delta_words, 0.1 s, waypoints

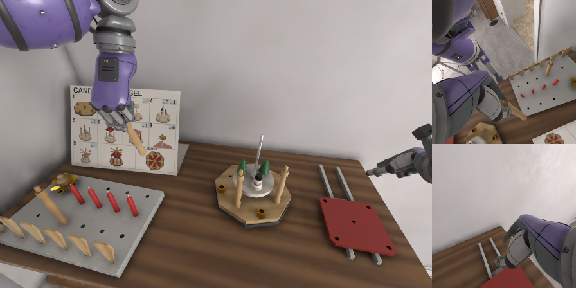R 413 342 362, -31 81 49, 84 0 54, 22, tips 15 21 125, 15 73 126, 6 43 74, -10 40 66. L -195 207 363, -2 94 35, 7 -34 94, 6, tips 15 -31 124, 16 -59 125, 7 -45 63, -10 -42 56. Base. Head 9 36. Camera 1315, 0 59 81, 100 0 0

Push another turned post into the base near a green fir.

R right 0 tipaway 0t500500500i500500500m500500500r500500500 L right 73 up 13 away 30 tipaway 1 cw 35 tipleft 1 close 6t501490498i502509497m500501501r500501501 B500500500 E501500
